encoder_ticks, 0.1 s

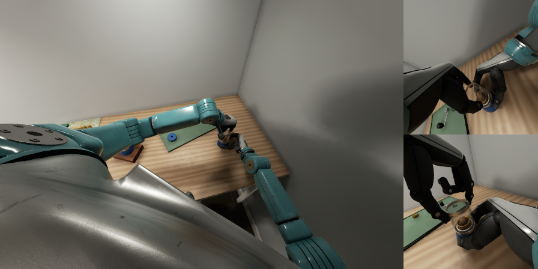R joints 26 -1 -45 65 31 -21 49, 490 127 25, 0 82 -58, 100 0 0, 49, tips 15 12 124, 21 74 125, 4 78 125. L joints 37 33 -49 104 30 -67 27, 487 132 87, 1 0 -100, -91 41 -1, 26, tips 15 -18 124, 15 -74 125, 7 -44 66. Torso joints 419. Base. Head 30 54. Camera 98 37 606, 51 30 -81, 51 -86 0
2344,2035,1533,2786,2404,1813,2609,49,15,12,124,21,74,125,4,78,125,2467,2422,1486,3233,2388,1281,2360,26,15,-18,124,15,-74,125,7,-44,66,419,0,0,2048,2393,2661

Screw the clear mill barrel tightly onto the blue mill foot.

2345,2035,1532,2784,2406,1814,2608,34,16,44,117,20,52,119,4,69,123,2538,2463,1443,3149,2665,1385,2012,12,16,-34,121,17,-57,121,7,-44,64,419,0,0,2048,2393,2661
